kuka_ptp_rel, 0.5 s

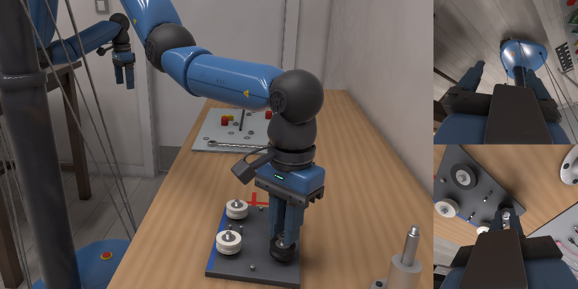R joints 87 38 53 0 -91 -95, 112 -787 66, 0 0 -100, 14 -99 0, 19. L joints 10 -24 134 0 -111 -10, 276 250 87, 0 0 -100, 0 -100 0, 94. Torso joints 777. Base. Camera -268 -1132 427, 54 75 -38, 81 -58 0

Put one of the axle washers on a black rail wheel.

R: PTP_REL {A1 -0.01, A2 0.23, A3 -1.79, A4 0.00, A5 1.55, A6 0.01}
R: GRIP(15.9)
